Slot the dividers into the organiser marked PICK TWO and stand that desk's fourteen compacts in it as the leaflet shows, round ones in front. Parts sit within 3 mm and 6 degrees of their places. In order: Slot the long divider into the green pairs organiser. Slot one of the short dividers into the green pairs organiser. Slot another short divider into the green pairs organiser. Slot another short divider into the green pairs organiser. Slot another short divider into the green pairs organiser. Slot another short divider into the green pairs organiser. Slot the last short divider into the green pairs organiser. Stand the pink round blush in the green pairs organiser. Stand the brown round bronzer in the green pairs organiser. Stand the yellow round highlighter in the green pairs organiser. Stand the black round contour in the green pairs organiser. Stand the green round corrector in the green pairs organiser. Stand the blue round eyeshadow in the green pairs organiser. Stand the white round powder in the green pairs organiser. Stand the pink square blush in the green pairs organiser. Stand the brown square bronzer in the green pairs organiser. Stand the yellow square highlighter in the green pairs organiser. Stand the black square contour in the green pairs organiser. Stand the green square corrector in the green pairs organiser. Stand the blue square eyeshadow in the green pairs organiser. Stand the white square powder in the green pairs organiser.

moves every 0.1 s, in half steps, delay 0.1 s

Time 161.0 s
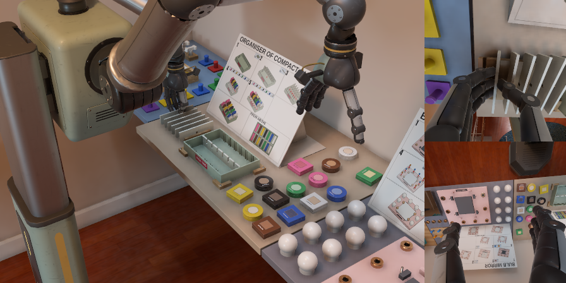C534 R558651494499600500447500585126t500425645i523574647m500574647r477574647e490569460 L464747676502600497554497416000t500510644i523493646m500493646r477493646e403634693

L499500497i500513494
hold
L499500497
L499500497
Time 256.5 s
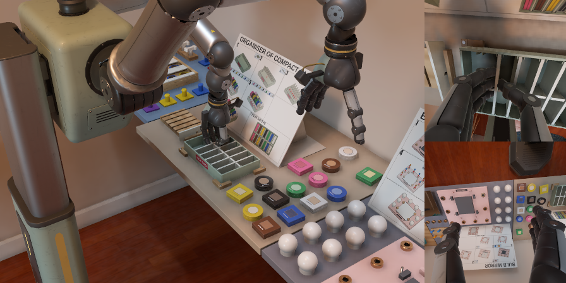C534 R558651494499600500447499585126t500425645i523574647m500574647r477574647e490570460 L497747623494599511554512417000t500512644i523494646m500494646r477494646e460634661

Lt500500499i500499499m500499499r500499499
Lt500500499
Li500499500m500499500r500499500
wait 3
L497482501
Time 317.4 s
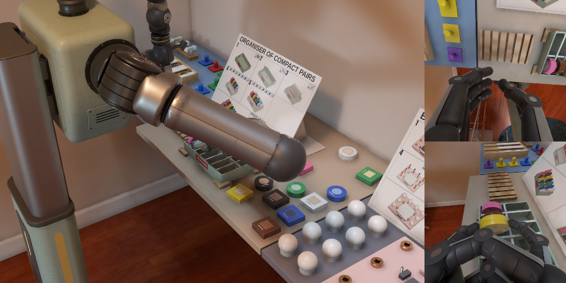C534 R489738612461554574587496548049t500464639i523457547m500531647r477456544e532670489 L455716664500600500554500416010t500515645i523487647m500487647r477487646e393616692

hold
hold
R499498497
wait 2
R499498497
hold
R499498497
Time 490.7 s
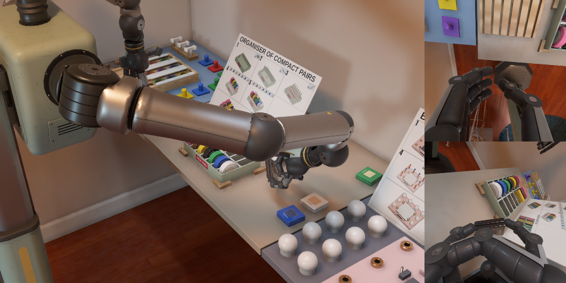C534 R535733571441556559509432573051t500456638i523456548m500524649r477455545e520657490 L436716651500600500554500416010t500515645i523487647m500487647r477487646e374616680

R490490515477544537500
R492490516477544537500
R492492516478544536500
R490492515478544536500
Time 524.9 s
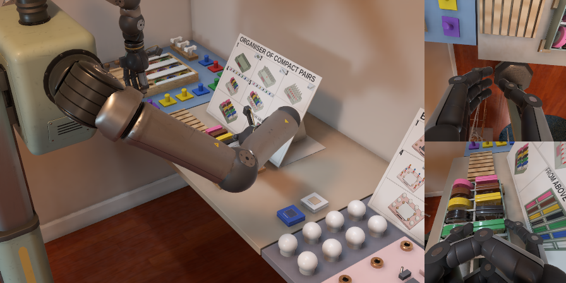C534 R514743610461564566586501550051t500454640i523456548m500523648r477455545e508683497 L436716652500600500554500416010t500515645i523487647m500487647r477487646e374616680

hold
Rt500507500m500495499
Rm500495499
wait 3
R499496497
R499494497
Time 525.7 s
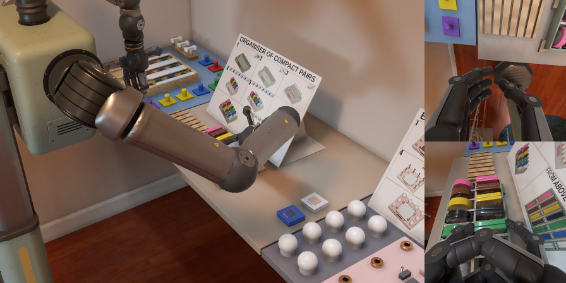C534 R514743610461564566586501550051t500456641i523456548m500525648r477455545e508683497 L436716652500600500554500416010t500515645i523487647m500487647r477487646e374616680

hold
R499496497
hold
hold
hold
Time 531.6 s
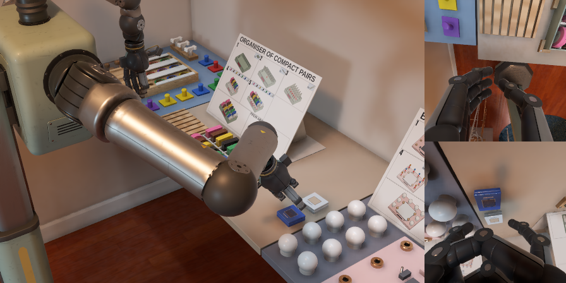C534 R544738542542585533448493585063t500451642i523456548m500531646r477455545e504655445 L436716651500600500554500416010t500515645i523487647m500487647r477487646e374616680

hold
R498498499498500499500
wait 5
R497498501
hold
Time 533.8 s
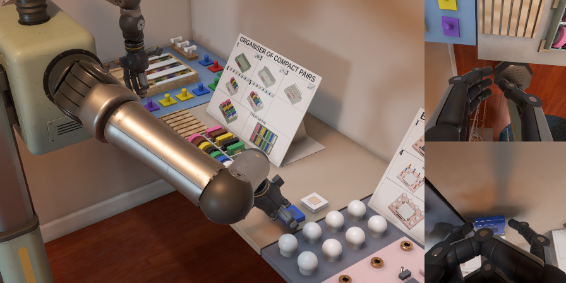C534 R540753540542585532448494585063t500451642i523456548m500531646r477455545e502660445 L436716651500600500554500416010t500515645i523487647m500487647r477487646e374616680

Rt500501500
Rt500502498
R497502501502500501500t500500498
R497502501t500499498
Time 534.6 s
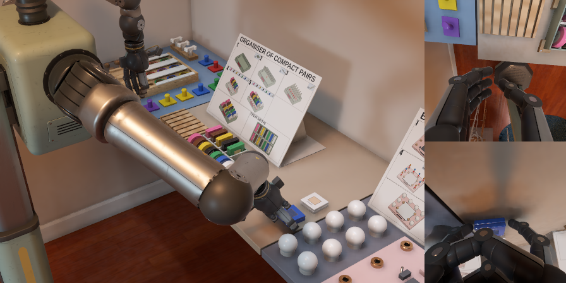C534 R540754540542585533448493585061t500451639i523456548m500530646r477455545e502660445 L436716651500600500554500416010t500515645i523487647m500487647r477487646e375616680

Rt500518500m500491500
Rt500518499m500489499
hold
Rt500512498
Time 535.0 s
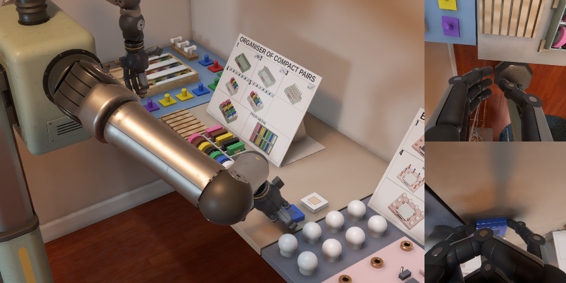C534 R540753540542585533448493585050t500460640i523456548m500528649r477455545e502660445 L436716651500600500554500416010t500515645i523487647m500487647r477487646e374616680

Rt500508498
Rt500504498
Rt500501498
hold
hold
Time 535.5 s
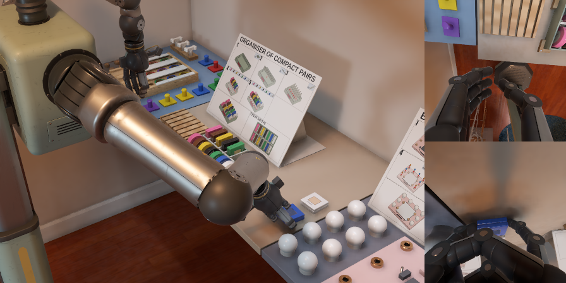C534 R540753540542584533448493585051t500460640i523456548m500528649r477455545e502660445 L436716651500600500554500416010t500515645i523487647m500487647r477487646e375616680

hold
R499482497500504504500t500499502
R500462500503508511500t500501502
R499446513507516523500t500503502
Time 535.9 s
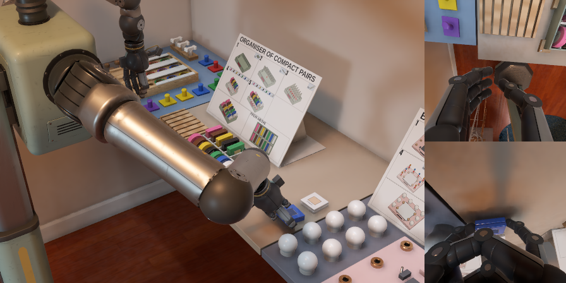C534 R540751540540585533449491586051t500455640i523456548m500525649r477455545e502660445 L436716651500600500554500416010t500515645i523487647m500487647r477487646e374616680

R497444524508524536500t500508501m500490498
R495452535509530543500t500511499m500490498
R493466541511534547500t500509499m500489498
R492476542513534548500
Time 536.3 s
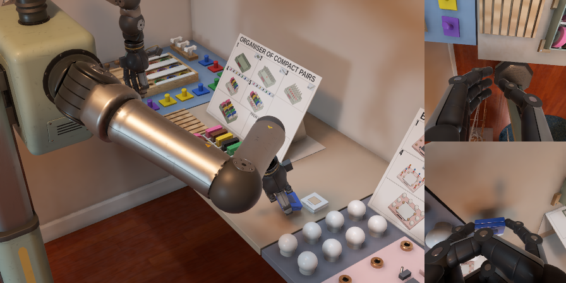C534 R538741546523592533471474592051t500456642i523456548m500525649r477455545e506657450 L436716651500600500554500416010t500515645i523487647m500487647r477487646e374616680

R493478545513534548500
R492480542513534548500
R492482542513534548500e518506542
R491480544513534548500
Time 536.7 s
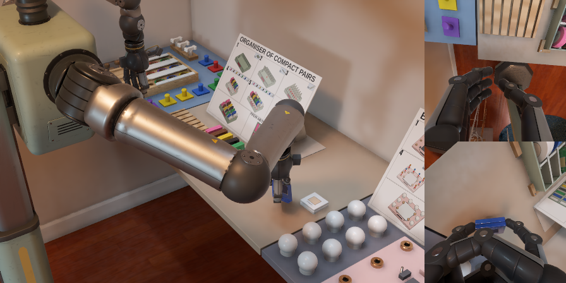C534 R537737556498592539508461592051t500457641i523456548m500525650r477455545e511659459 L436716651500600500554500416010t500515645i523487647m500487647r477487646e374616680

R492482542511532547500
R492484542513532548500
R491484541513532548500
R490486539514534546500
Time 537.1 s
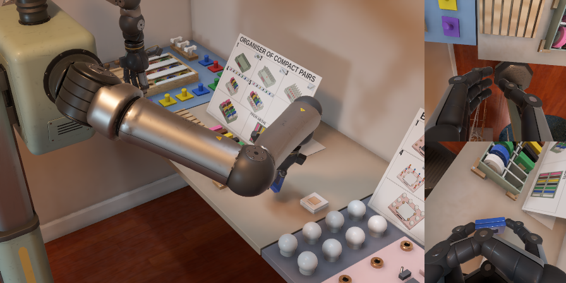C534 R535733565477584549544464582051t500457641i523456548m500525650r477455545e513662467 L436716651500600500554500416010t500515645i523487647m500487647r477487646e374616680

R492486540514534546500
R491488537514532546500
R491492537514534546500
R491498530511530542500
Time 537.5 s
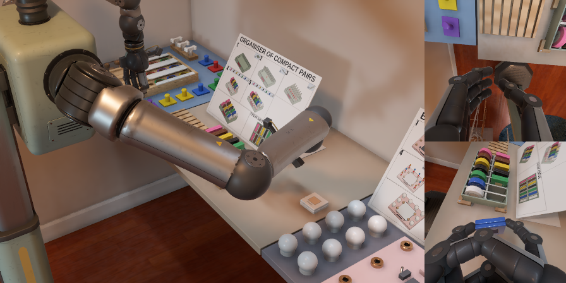C534 R533731575464568564574478564051t500457641i523456548m500525650r477455545e513667471 L436716651500600500554500416010t500515645i523487647m500487647r477487646e374616680

R493500522509524534500
R495502511507516523500
R498504503506510513500
R497502501503506507500
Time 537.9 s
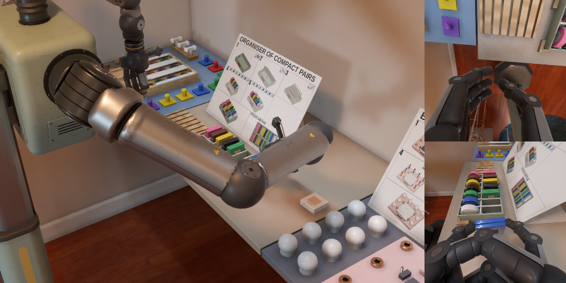C534 R532731579461555574586494550051t500457641i523456548m500525650r477455545e510673472 L436716651500600500554500416010t500515645i523487647m500487647r477487646e374616680

R497502501
R497500501502502501500
R498500499
hold
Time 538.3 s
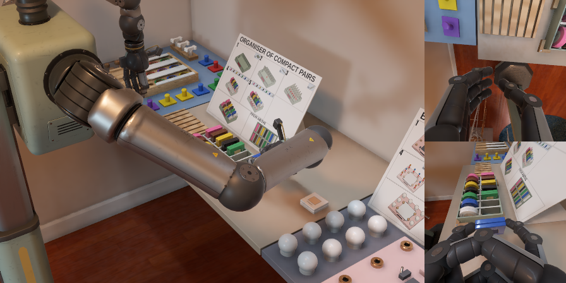C534 R532732579462553576588495548051t500457641i523456548m500525650r477455545e509675472 L436716651500600500554500416010t500515645i523487647m500487647r477487646e374616680

R498498499499500502500
hold
hold
hold
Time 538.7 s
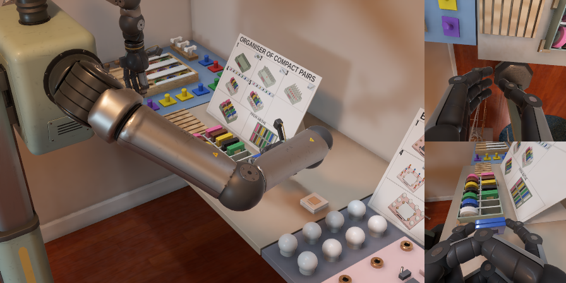C534 R532732579461553575588496548051t500457641i523456548m500525650r477455545e509675472 L436716651500600500554500416010t500515645i523487647m500487647r477487646e374616680

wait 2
R490498513
R479498527
R467498545501502498500
R460498557
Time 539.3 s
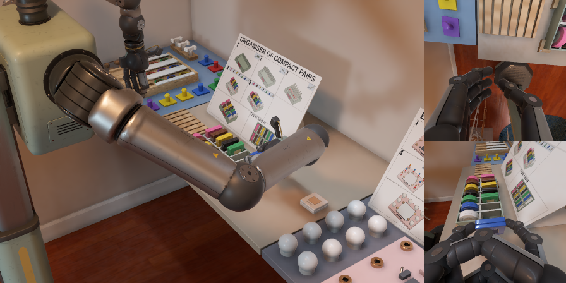C534 R529732583461553575588496548051t500457641i523456548m500525650r477455545e509676473 L436716651500600500554500416010t500515645i523487647m500487647r477487646e374616680

R455498564501502498500
R459496562e499516532
R468496548501502498500e500510526
R476498535
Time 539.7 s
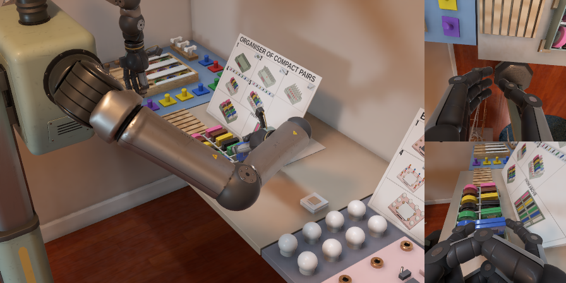C534 R520731597463553576588495547051t500457641i523456548m500525650r477455545e508680478 L436716652500600500554500416010t500515645i523487647m500487647r477487646e374616680

R484498518
R493498507
hold
R498498499
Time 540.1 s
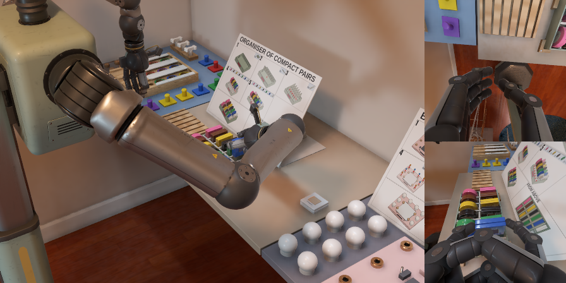C534 R518731601463553576589495546051t500457641i523456548m500525650r477455545e508682481 L436716651500600500554500416010t500515645i523487647m500487647r477487646e374616680

hold
hold
R498498499
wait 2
R498504499498500499500
R498512499
R498520499
R498524499
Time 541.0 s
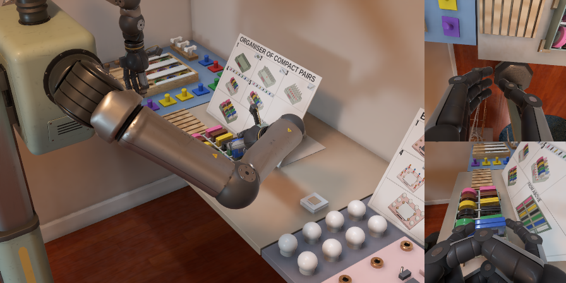C534 R518733601464554576588494546051t500457641i523456548m500525650r477455545e507682482 L436716651500600500554500416010t500515645i523487647m500487647r477487646e374616680

R500524500499500502500
R503524499497500505500
R500518500497500505500
R500514500497500505500
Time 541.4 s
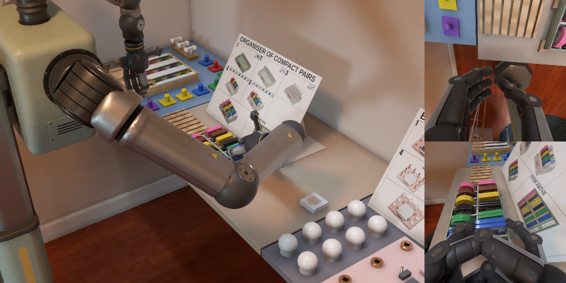C534 R518738601463554575589497546051t500457641i523456548m500525650r477455545e507683484 L436716651500600500554500416010t500515645i523487647m500487647r477487646e374616680

R500510500
R500506500498500503500
hold
R498500499
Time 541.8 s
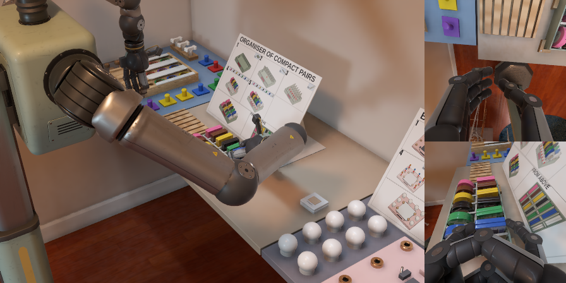C534 R518741602461554574589500546051t500457641i523456548m500525650r477455545e507683487 L436716651500600500554500416010t500515645i523487647m500487647r477487646e374616680

hold
hold
hold
Rt500494500m500506500
Rt500493499m500509500
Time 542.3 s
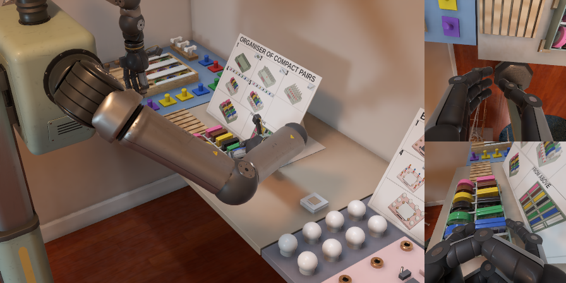C534 R518742602461554574589501546051t500457641i523456548m500525650r477455545e507683487 L436716651500600500554500416010t500515645i523487647m500487647r477487646e374616680

Rt500492498m500511500
Rt500496499m500505499
Rt500500501m500499498
Rt500502502
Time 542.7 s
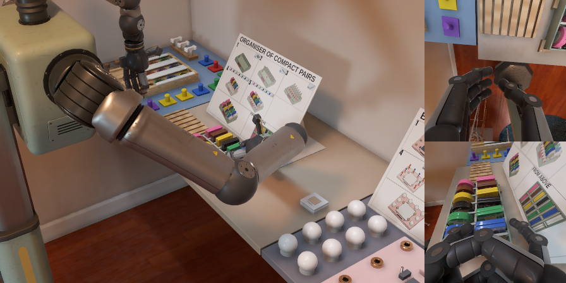C534 R518742602461554574589501546064t500450641i523456548m500532648r477455545e507683487 L436716652500600500554500416010t500515645i523487647m500487647r477487646e374616680

Rm500498498
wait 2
R499478497499496494500
R500460496497492489500t500501500
R505456492496488483500
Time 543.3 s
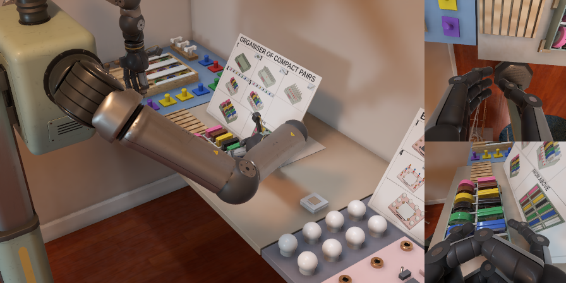C534 R519739602461556573588499548062t500452642i523456548m500531647r477455545e508683487 L436716652500600500554500416010t500515645i523487647m500487647r477487646e374616680

R510462485495484478500
R519472477495478471500
R526484469493472465500
R534492460492466460500
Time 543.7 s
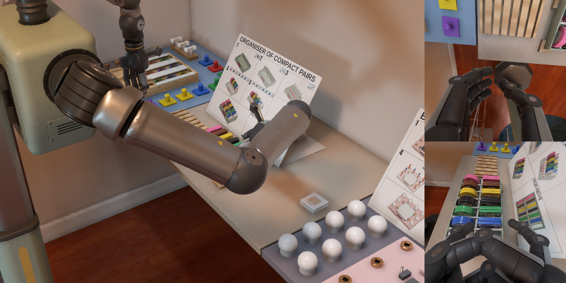C534 R522732598462566566578485560061t500452642i523456548m500531647r477455545e512676486 L436716651500600500554500416010t500515645i523487647m500487647r477487646e374616680

R541500453491464454500
R543502449490464451500
R541502450488462450500
R542504448490462449500
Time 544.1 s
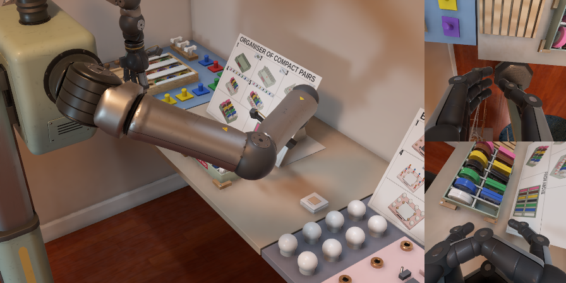C534 R531733588472581552550466580061t500452642i523456548m500531647r477455545e516666486 L436716651500600500554500416010t500515645i523487647m500487647r477487646e374616680

R542504451490462451500e509464482
R543504449490462449500
R541504450491462450500
R539506449490464451500
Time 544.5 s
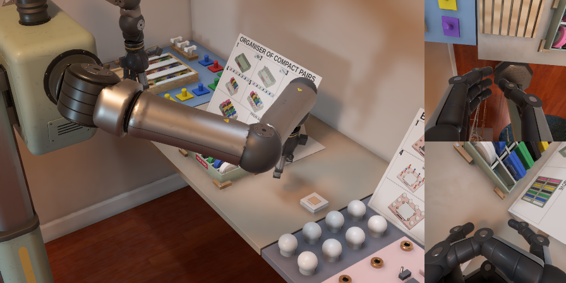C534 R541734577492591541511460591061t500452642i523456548m500531647r477455545e518659481 L436716651500600500554500416010t500515645i523487647m500487647r477487646e374616680

R541506450490464451500
R541504450490462451500
R542506448490462449500
R542506448490462449500
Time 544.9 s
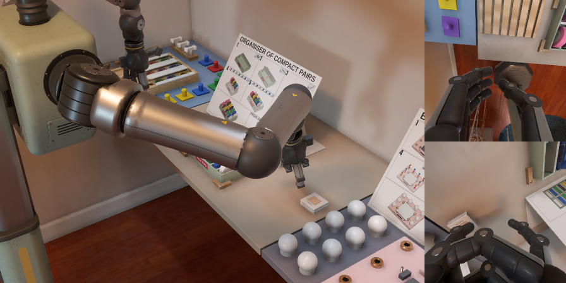C534 R551736566515592535471470591061t500452642i523456548m500531647r477455545e517656473 L436716651500600500554500416010t500515645i523487647m500487647r477487646e374616680

R538506451492464453500
R530504460494472461500
R520504472495480474500
R511502483496488483500
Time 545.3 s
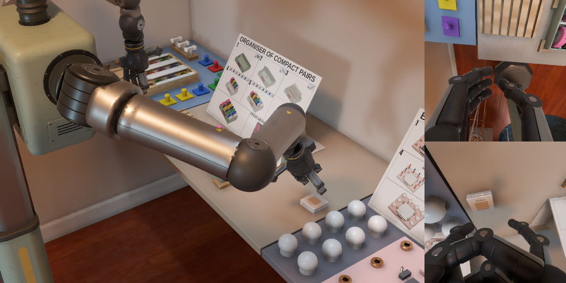C534 R560737557535586536444489582061t500452642i523456548m500531647r477455545e514655462 L436716651500600500554500416010t500515645i523487647m500487647r477487646e374616680

R505500492499494490500
R502498497
hold
hold
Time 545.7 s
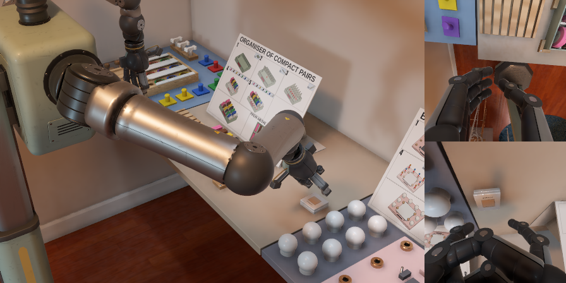C534 R561738555539585537440493580061t500452642i523456548m500531647r477455545e512654459 L436716651500600500554500416010t500515645i523487647m500487647r477487646e374616680

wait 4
R495506497
R492514495
R487526490500498500500
R485536486
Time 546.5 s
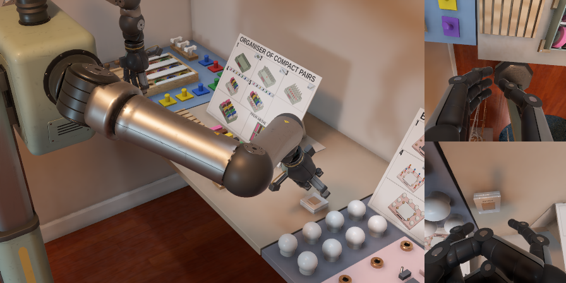C534 R560740554539584537440493579061t500452642i523456548m500531647r477455545e512655458 L436716651500600500554500416010t500515645i523487647m500487647r477487646e374616680

R485544486e497508498
R487542490e498510503
R492534495
R494528499
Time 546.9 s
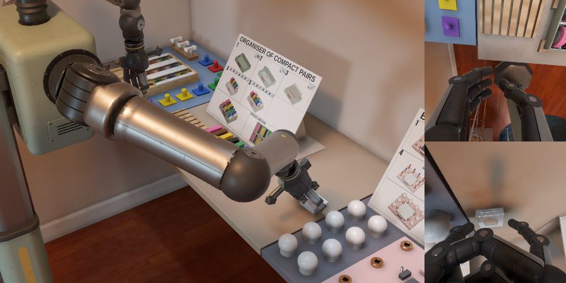C534 R558749552538585537439493579061t500452642i523456548m500531647r477455545e511657457 L436716651500600500554500416010t500515645i523487647m500487647r477487646e374616680

R498518499
R498512499
R498506499
hold
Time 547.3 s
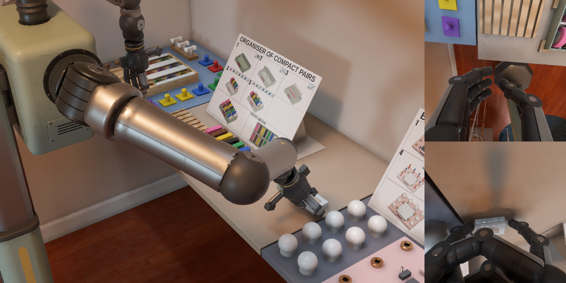C534 R557753552538585537439493579061t500452642i523456548m500531647r477455545e510659458 L436716651500600500554500416010t500515645i523487647m500487647r477487646e374616680

Rt500503498
Rt500500498
Rt500499498
Rt500498497
R500498500t500505499m500492500
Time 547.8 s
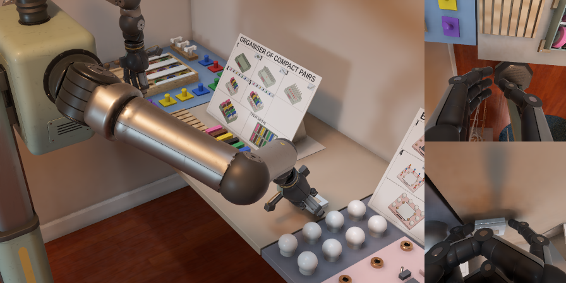C534 R557753552538585537439493579060t500453640i523456548m500531647r477455545e510659458 L436716651500600500554500416010t500515645i523487647m500487647r477487646e374616680

Rt500505501m500490500
Rm500490500
Rt500504502m500490500
Rt500507500m500489499
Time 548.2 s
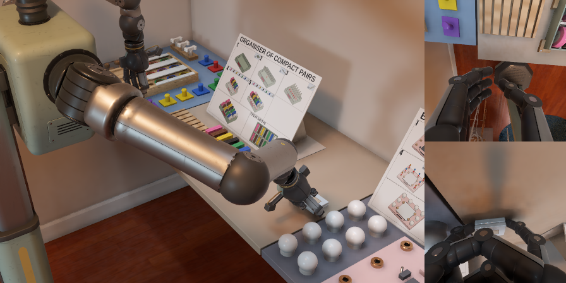C534 R557753552538585537439493579052t500455640i523456548m500525648r477455545e510660458 L436716651500600500554500416010t500515645i523487647m500487647r477487646e374616680

Rt500510499m500489498
Rt500509499
hold
Rm500489498
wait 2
R498480499500504504500
R496460502502510513500
